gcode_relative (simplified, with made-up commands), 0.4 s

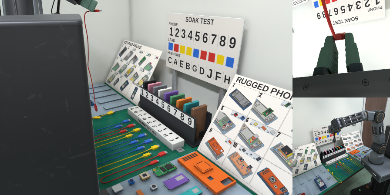R 477 -168 1283, -8 -86 -50, 100 -10 1, 15. Base. Camera -443 -107 1307, 88 -25 -39, -28 -96 0

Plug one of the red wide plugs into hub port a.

G91 G1 X0.0 Y0.0 Z0.0 A0.0 B0.0 C0.0 S0.5
